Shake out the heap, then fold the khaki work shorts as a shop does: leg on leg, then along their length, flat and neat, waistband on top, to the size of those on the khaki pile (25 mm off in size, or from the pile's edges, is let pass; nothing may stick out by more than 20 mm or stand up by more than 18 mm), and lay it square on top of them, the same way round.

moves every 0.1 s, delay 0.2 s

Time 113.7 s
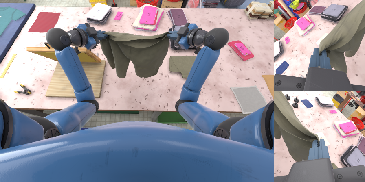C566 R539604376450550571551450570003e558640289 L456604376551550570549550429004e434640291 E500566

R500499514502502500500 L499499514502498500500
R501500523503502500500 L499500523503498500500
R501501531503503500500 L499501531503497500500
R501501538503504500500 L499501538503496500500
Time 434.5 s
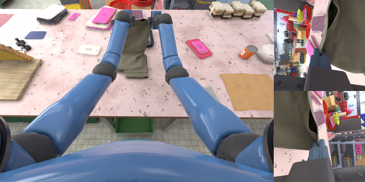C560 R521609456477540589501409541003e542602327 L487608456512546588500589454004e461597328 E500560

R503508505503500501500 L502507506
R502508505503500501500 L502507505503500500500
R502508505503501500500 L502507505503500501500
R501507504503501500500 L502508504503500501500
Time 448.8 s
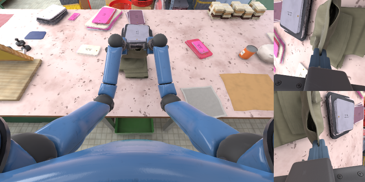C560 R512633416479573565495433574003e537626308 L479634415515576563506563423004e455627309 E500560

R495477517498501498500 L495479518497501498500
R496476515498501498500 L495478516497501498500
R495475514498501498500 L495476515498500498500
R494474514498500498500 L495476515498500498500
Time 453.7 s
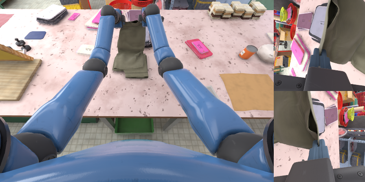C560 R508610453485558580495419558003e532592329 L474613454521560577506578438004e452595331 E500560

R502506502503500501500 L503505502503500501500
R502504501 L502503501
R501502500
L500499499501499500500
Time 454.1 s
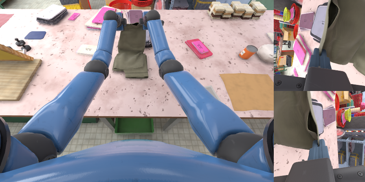C560 R509614454484555582495417555003e533595329 L475616455520558579505580440004e453596330 E500560

hold
hold
hold
hold
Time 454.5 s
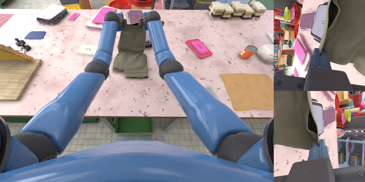C560 R509614454484555582495417555003e533595329 L475616455519557580505580441004e453596330 E500560

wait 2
R500500497499500500500 L500500497500500500500
R501501493 L501501493499500500500
R502502490497499501500 L502501489497500500500
R503503487496499501500 L503502486496500501500
R503504485495499500500 L503503484495499501500
R503506483494499501500 L503505482494499501500
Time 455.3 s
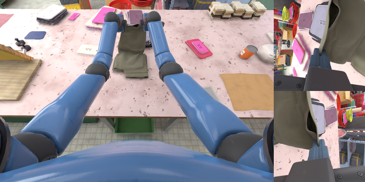C560 R509615451483558580496419558003e534599327 L476617452519560578505578438004e453600328 E500560

R503506482494500501500 L503504481494499501500
R503506482494500500500 L503505481494500500500
R502506482495499500500 L503505481495500500500
R503506483496500501500 L502506481496500501500
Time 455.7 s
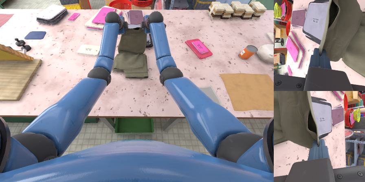C560 R511618444482564574496424565003e535604325 L477620444517567572505573432004e454605326 E500560

R503508482496500501500 L503507482496500501500
R502507482496500500500 L503507482496500500500
R502508482496500500500 L502507482496499500500
R502508482496499500500 L501507482496499500500
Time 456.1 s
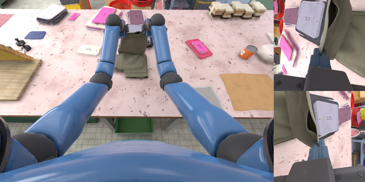C560 R512621436481569570496428570003e536610321 L478623436517572568504568427004e455611322 E500560

R502508483496499501500 L502507482496500500500
R502509484496500501500 L503508483496500501500
R502509484497500500500 L503509483497500501500
R502509484 L502509484
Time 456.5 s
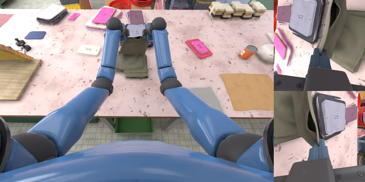C560 R513625428480573566497432574003e537616318 L479626428516575564505564423004e456616319 E500560

R502510485 L501509485
R501510486501499501500 L501509485
R501510486 L502510485501499500500
R502511486501500500500 L502511485
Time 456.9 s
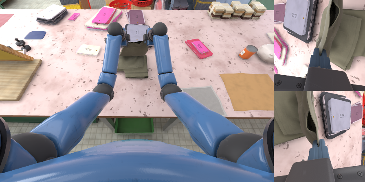C560 R513629422479574565496434575003e538622312 L480630421515577563504563422004e456622314 E500560

R502512486501500500500 L502511486502500500500
R502512486501499500500 L502511486502500500500
R502511487502499500500 L502511486501499501500
R502511488 L502511487501499501500
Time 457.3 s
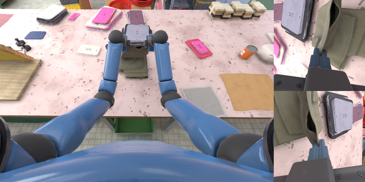C560 R514634416478572566496432573003e539629306 L480636415515575565505565424004e455629307 E500560

R501511489501500500500 L501511489501500500500
R501510491501500500500 L501509490501500500500
R501507493 L501507493
R501505495 L501505495501500500500
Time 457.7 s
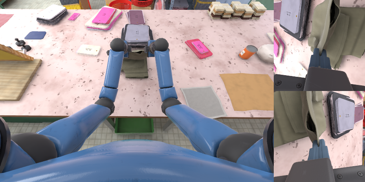C560 R515639411478571567496430572003e540634300 L481641410514574566505566425004e455633301 E500560

R500502498 L500502497
hold
hold
hold
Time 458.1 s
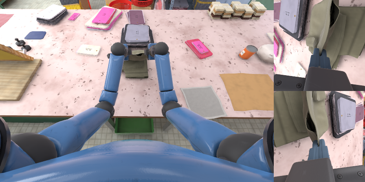C560 R515641409478570568496430571003e540635298 L481643408513573567505567426004e455635299 E500560

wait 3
R500502498501500501500 L500502498
R500505496502500501500 L500504496501500500500
R501508494503499500500 L501507494503500500500
R501509492503499500500 L501509493503499500500
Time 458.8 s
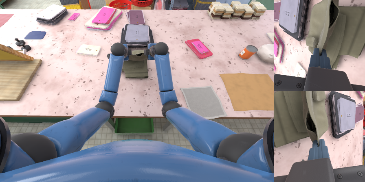C560 R515642409477570568496429571003e540636297 L481643407513573567505567426004e455636298 E500560

R501512491504500501500 L501512491503499501500
R501514491504500501500 L501513491504500501500
R501515491504500500500 L501515491505500501500
R501515491505500500500 L501515491505500500500
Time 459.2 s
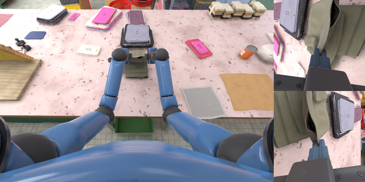C560 R515647405477566572496426567003e541641290 L481648404512570571505571429004e454640291 E500560

R501515492505500501500 L501514491505500500500
R501515492504500501500 L501514492504500501500
R501515492504500501500 L501515492504500501500
R500516493505499501500 L501515493505500501500
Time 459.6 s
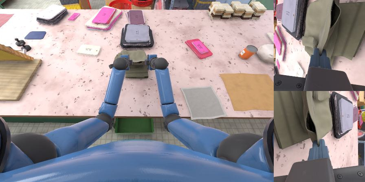C560 R516654402476561576497421562003e543645282 L482655400512565575505576435004e453644283 E500560

R500516494505499501500 L500515493505500501500
R501516493505500501500 L500515493505500500500
R501516493505500501500 L501516494505500500500
R501516494505500501500 L501516494505500501500
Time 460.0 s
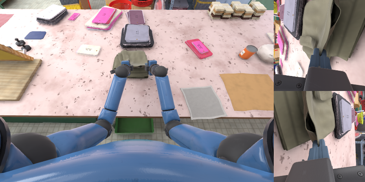C560 R516661399475555580497417556003e544648274 L482662397511560580504580440004e451647276 E500560

R501516495506500500500 L501515494506499501500
R501516495506500501500 L501515495506500501500
R500516495505500501500 L500516496505500501500
R500517496505500501500 L500516496505500501500
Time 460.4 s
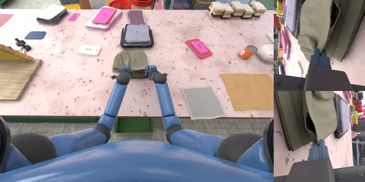C560 R516669396474548584498413549003e545650268 L482669395510553584503584447004e450649270 E500560

R500517498505500501500 L500516497505500501500
R501516498505500501500 L500516498505500501500
R501515498504500500500 L500514499505500500500
R500513498503500500500 L500513498504500500500
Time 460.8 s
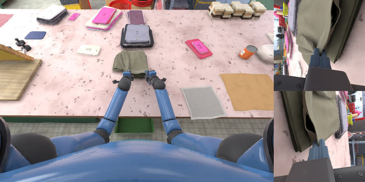C560 R516676395473541587499410543003e546650265 L482676394509547588502588453004e449650267 E500560

R499510499503500500500 L500510499
R500507500 L500507499502500500500
R500503500501500500500
hold
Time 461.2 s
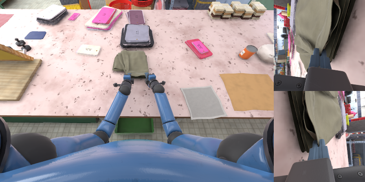C560 R516682394473537589499408538003e546651264 L482682393509542590502590457004e449650266 E500560

hold
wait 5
R500500499 L500500499
R500500497 L500500497500499500500
R500500496 L500501495
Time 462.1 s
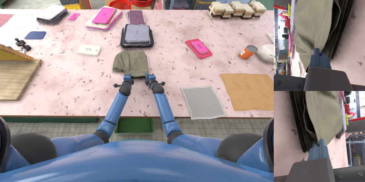C560 R516682394473537589499408538003e546651264 L482682393509542590502591458004e449650265 E500560

R500501496500499500500 L500500495
R500501495 L500500495500499501500
R500501495501499500500 L500501495
R499500496 L500501495
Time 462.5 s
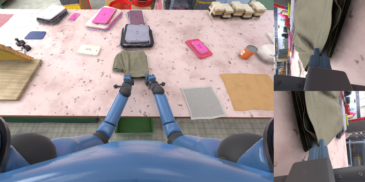C560 R516683393473537589499408538003e546651262 L482682391508542590502591458004e448651264 E500560

R500500498500499501500 L500501496
R500500498 L500500497501499500500
hold
hold
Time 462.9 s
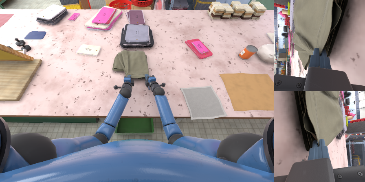C560 R516683391471537589499407538003e547651261 L482683389507542590502591458004e448651262 E500560

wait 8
L500500499500500500526
hold
hold
hold
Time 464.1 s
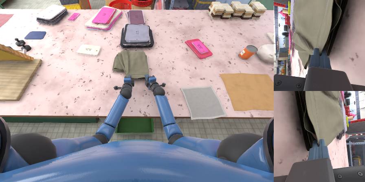C560 R516683391471537589499407538003e546651261 L482683389506542591502591458007e448651262 E500560

L500499500
hold
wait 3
L500498497
L500495492
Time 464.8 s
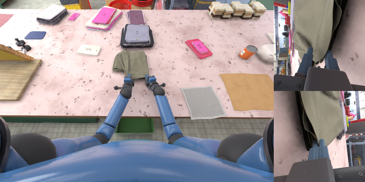C560 R516683391471537589499407538003e547651261 L482683389506542591502591458030e448651262 E500560

L498493485
L496493480
L490492484501500497500
L481491492502500493500
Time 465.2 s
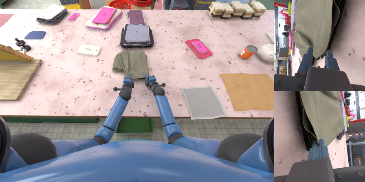C560 R516683391471537589499407538003e546651261 L481680383506542591502591458030e446652257 E500560

L472491498502500492500
L467491501503499492500
L466492502503499492500
L466495503503500491500
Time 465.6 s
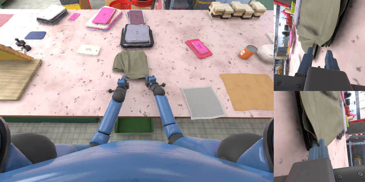C560 R516683391471537589499407538003e547651261 L470677381511538592513591461030e442653250 E500560

L467497505502500490500
L469499508501499490500
L469500512501499489500
L468501514500500488500
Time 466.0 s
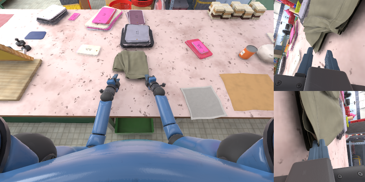C560 R516683391471537589499407538003e547651261 L457675383515534593525590463030e442653249 E500560

L470501517500500489500
L472501520501500489500
L477502522500499489500
L484502523500499489500
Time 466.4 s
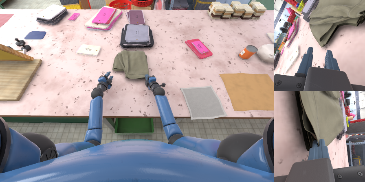C560 R516683391471537589499407538003e547651261 L442676392521530593542584464030e440652258 E500560

L490503526500499491500
L493504528500499493500
L496505528499499494500
L498506526499498495500
